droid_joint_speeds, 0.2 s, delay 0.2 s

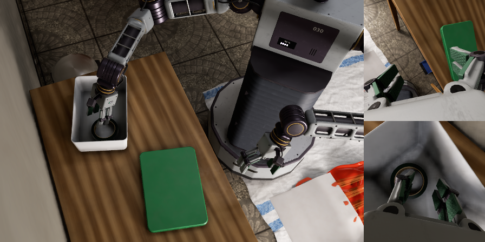R joints 32 68 -20 90 -122 86 34, 620 -609 70, 32 -17 -93, -47 -88 0, 54. L joints 96 32 -90 103 -104 74 -72, 621 -6 154, 40 -18 -90, 48 -80 37, 112. Torso joints 190. Camera 1203 -102 1362, -47 -14 -87, -38 92 5

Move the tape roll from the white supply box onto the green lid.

[-0.09, -0.01, -0.02, -0.01, -0.02, -0.12, 0.03, 0.52, 0.00, 0.00, 0.00, 0.00, 0.00, 0.00, 0.00, 0.00, 0.000]
